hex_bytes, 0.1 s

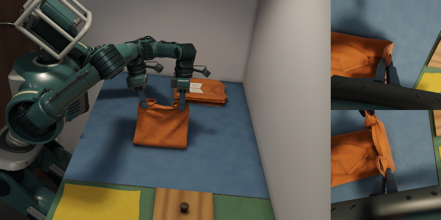R -22 748 1280, 25 95 -19, -7 -18 -98, 6. L 119 749 1278, 3 98 -18, -7 -17 -98, 5. Base. Camera 1708, 4 51 86, 100 -8 0

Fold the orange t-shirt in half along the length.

82B82C81B800800800F8C83082D810800800800F807CD8377FF
